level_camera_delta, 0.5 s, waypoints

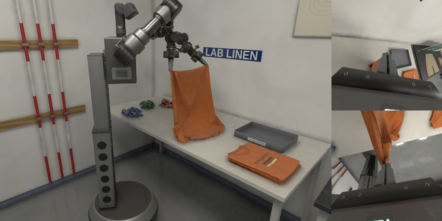R 35 237 1603, -3 98 -17, 70 -11 -70, 2. L 328 241 1892, 78 62 6, 35 -36 -87, 4. Base. Camera 736, 0 32 95, 100 -1 0

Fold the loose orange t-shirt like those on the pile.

R504499471500508500498 L525500447500508500497 B500500544
